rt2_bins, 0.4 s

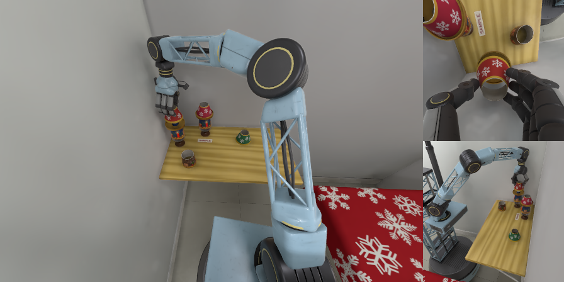R 608 537 280, -2 7 -100, -100 10 3, 62, tips 0 -42 176, 30 34 178, 0 43 178, -30 33 177. Base. Head 10 48. Camera 18 217 724, 66 12 -74, 17 -99 0

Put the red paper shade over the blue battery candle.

0 126 128 109 126 128 127 176 128 128 128 128 128 128 128 128 128 128 128 128 128 128 128 128 128
